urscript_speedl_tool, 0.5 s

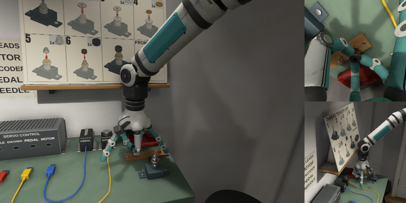R -44 338 503, 0 100 0, -26 0 96, 16, tips 0 -16 132, 100 -33 140, 9 13 132, -9 12 132, -100 -33 139. Camera 368, 2 31 95, 100 -5 0

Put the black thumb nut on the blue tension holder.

speedl(in_tool([-0.023, -0.048, -0.103, 0.00, 0.00, -0.10]), a=5)
rq_move(253)
set_thumb([0.000, 0.000, 0.000])
set_index([-0.014, 0.004, 0.007])
set_middle([0.000, 0.000, 0.000])
set_ring([0.000, 0.000, 0.000])
set_little([0.015, 0.004, 0.008])
